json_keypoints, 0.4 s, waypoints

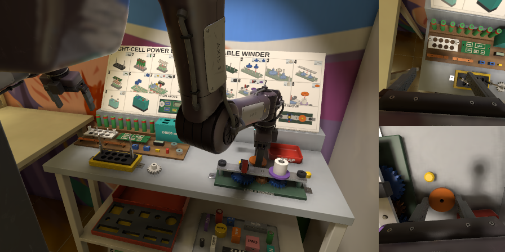R 454 -401 22, 0 0 -100, 100 -5 0, 57. L 408 217 184, 34 0 -94, 0 -100 0, 110. Base. Camera -238 -291 457, 89 16 -43, 19 -98 1
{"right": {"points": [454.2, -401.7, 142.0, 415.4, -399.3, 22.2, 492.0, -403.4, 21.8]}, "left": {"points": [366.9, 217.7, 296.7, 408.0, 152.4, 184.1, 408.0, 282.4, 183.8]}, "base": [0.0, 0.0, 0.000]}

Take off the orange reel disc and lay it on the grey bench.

{"right": {"points": [453.8, -401.9, 132.2, 408.9, -399.2, 12.2, 498.4, -403.9, 12.1]}, "left": {"points": [367.3, 217.9, 296.5, 408.4, 152.6, 183.9, 408.4, 282.6, 183.6]}}
